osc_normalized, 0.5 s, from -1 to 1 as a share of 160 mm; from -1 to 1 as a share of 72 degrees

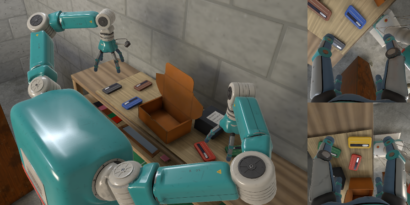R 458 -311 177, 1 1 -100, -64 77 0, 126, tips 0 -72 123, 72 0 123, 0 72 123, -72 0 123. L 374 314 245, 0 0 -100, 0 -100 0, 126, tips 0 72 123, 72 0 123, 0 -72 123, -72 0 123. Base. Camera -191 -643 853, 53 60 -60, 76 -65 3

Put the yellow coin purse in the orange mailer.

[0.007, -0.003, -0.428, 0.000, 0.000, 0.000, -0.63, 0.000, 0.045, 0.004, -0.080, 0.000, 0.003, 0.000, -0.080, 0.003, 0.080, 0.000, 0.003, 0.401, -0.267, -0.057, -0.051, 0.025, 0.194, -0.46, 0.000, -0.086, 0.002, -0.120, 0.000, 0.002, 0.000, 0.119, 0.002, 0.119, 0.000, 0.002, 0.000, 0.000, 0.000]
